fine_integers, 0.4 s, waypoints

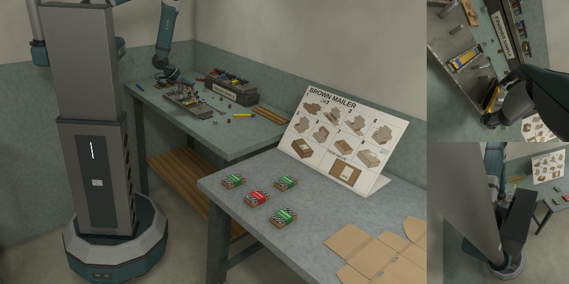R 118 -401 910, -34 -28 -90, 64 -77 0, 43, tips 15 8 124, 15 88 125, 6 45 62. Base. Camera -1365 -533 1536, 87 1 -50, 3 -100 4
11786,-40099,90982,27469,9862,-6309,4341,1522,778,12425,1499,8751,12537,628,4486,6223,0,0,0

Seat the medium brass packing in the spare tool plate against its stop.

11763,-40285,90195,27375,9839,-6383,2805,1532,2189,12428,1571,7392,12520,628,4489,6214,1,0,0
